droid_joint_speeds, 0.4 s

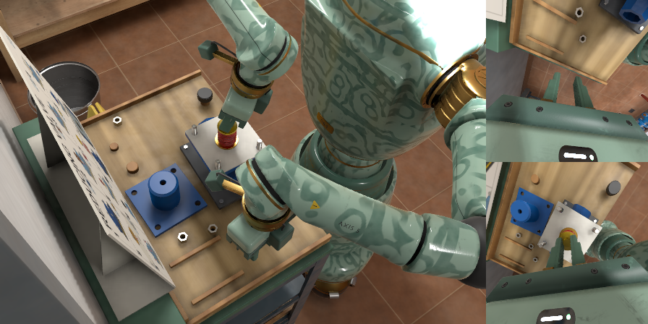R joints 130 6 -98 99 -110 114 -78, 434 -1 169, 18 -21 -96, -76 -64 0, 15. L joints 114 44 -89 98 142 -122 18, 517 227 146, 0 1 -100, -98 -19 0, 27. Torso joints 257. Base. Camera 742 456 898, -33 -42 -84, -83 55 4

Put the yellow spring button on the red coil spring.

[0.00, 0.00, 0.00, -0.01, 0.00, 0.00, 0.00, 0.74, 0.00, 0.00, 0.00, 0.00, 0.00, 0.00, 0.00, 0.76, 0.000, 0.000, 0.000, 0.000]
